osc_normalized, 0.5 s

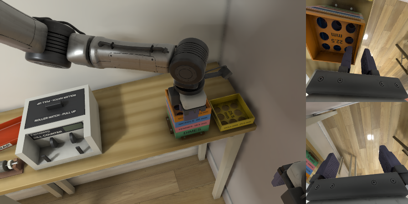R 517 29 172, 0 0 -100, 0 -100 0, 94. L 402 316 128, 0 0 -100, 3 -100 0, 24. Camera 294 -33 620, 3 64 -77, 98 -18 -11

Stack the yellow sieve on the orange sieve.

[0.000, 0.000, 0.000, 0.000, 0.000, 0.000, -1.00, 0.384, -0.034, 0.208, 0.000, 0.000, 0.000, 0.49]
